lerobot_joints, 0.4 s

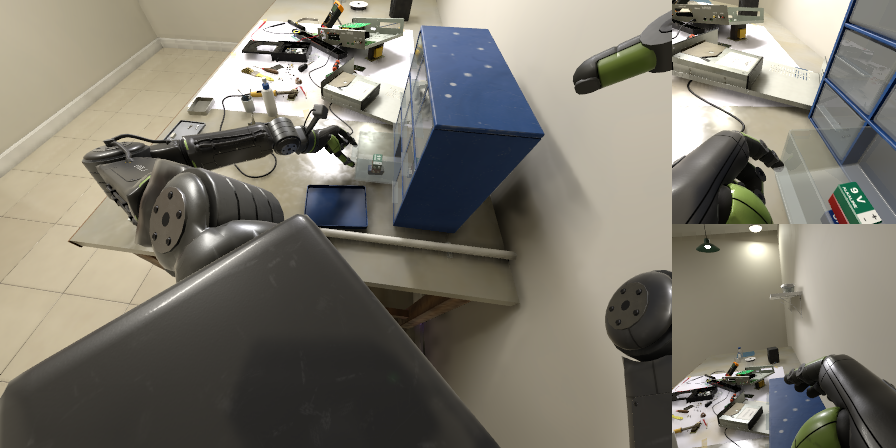R joints 80 -16 -16 128 46 -115 76, 292 92 1243, 0 81 -59, 87 29 41, 96, tips 15 -12 123, 21 106 124, 4 106 125, -13 107 122, -28 104 102. L joints -53 62 39 118 51 -27 82, 412 444 818, 52 -54 -66, -71 -71 1, 45, tips 16 -9 124, 16 -93 125, 6 -45 63, -10 -43 56, -22 -41 51. Torso joints 319. Camera 61 58 1272, 32 42 -85, 80 -60 0
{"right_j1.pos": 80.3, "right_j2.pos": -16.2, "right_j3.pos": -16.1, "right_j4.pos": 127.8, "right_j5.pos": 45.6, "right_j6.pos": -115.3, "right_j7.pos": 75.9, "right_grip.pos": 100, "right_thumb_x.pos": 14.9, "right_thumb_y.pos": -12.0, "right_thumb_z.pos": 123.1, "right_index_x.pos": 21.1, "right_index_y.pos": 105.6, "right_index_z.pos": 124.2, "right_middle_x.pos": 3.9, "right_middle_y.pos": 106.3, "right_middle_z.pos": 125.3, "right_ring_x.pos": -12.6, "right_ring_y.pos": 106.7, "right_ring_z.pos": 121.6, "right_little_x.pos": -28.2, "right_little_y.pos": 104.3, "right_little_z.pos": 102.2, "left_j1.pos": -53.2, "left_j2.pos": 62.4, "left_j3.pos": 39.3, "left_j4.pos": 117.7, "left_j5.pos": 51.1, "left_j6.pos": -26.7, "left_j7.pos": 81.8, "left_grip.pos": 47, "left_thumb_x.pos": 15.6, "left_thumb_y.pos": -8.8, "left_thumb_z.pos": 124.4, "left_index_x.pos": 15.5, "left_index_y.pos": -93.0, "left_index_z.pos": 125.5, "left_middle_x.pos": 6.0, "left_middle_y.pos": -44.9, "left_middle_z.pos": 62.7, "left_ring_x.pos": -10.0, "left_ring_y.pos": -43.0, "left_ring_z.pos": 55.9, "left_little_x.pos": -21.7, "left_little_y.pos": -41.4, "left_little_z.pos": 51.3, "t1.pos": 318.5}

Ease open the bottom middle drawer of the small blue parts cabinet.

{"right_j1.pos": 80.3, "right_j2.pos": -16.2, "right_j3.pos": -16.1, "right_j4.pos": 127.7, "right_j5.pos": 45.6, "right_j6.pos": -115.3, "right_j7.pos": 75.9, "right_grip.pos": 100, "right_thumb_x.pos": 14.9, "right_thumb_y.pos": -12.0, "right_thumb_z.pos": 123.1, "right_index_x.pos": 21.1, "right_index_y.pos": 105.6, "right_index_z.pos": 124.3, "right_middle_x.pos": 3.9, "right_middle_y.pos": 106.3, "right_middle_z.pos": 125.3, "right_ring_x.pos": -12.6, "right_ring_y.pos": 106.7, "right_ring_z.pos": 121.6, "right_little_x.pos": -28.2, "right_little_y.pos": 104.3, "right_little_z.pos": 102.2, "left_j1.pos": -52.8, "left_j2.pos": 61.2, "left_j3.pos": 39.4, "left_j4.pos": 117.4, "left_j5.pos": 52.7, "left_j6.pos": -27.0, "left_j7.pos": 79.2, "left_grip.pos": 31, "left_thumb_x.pos": 15.8, "left_thumb_y.pos": -27.9, "left_thumb_z.pos": 122.5, "left_index_x.pos": 16.1, "left_index_y.pos": -74.0, "left_index_z.pos": 125.8, "left_middle_x.pos": 6.0, "left_middle_y.pos": -45.0, "left_middle_z.pos": 62.6, "left_ring_x.pos": -10.2, "left_ring_y.pos": -43.3, "left_ring_z.pos": 55.6, "left_little_x.pos": -21.4, "left_little_y.pos": -41.4, "left_little_z.pos": 51.3, "t1.pos": 318.5}
